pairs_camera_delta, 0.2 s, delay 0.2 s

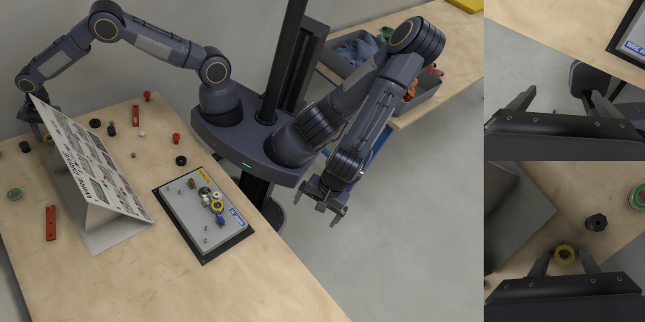R -676 -85 1147, -14 74 66, -99 -9 -11, 58. L 213 148 959, -14 63 77, -82 -51 26, 110. Base. Camera 1791, 15 -63 -77

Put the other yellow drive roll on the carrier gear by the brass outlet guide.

R: position x=+0 y=+0 z=+0 rotation rx=+0.0 ry=+0.0 rz=+0.1 grip=-31 | L: position x=+0 y=+0 z=+0 rotation rx=+0.0 ry=-0.1 rz=+0.1 | base forward=+0 left=+0 turn_left=+0.0
